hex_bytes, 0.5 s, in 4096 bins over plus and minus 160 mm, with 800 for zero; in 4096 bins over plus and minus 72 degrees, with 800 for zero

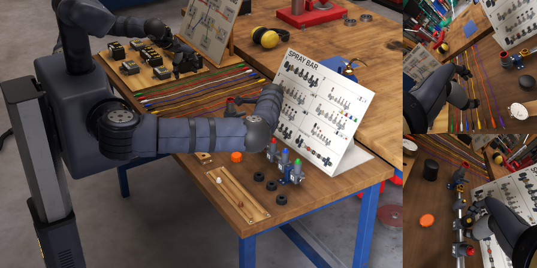R 158 1031 1573, -1 100 -1, 0 1 100, 34, tips 15 22 125, 24 71 126, 6 71 125, -9 40 65, -22 40 58. L -103 923 1823, 0 100 0, -80 0 -61, 60, tips 15 -9 124, 24 -84 125, 6 -85 126, -10 -40 66, -21 -39 60. Base. Camera 1985, -3 55 84, 100 5 0

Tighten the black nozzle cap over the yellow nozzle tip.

8058077FE7FA7FE778DB58078607ED7F779E7F38007BE8008008008008008008008008008008008008005FB800800800800800800800800800800800800800800800800800800
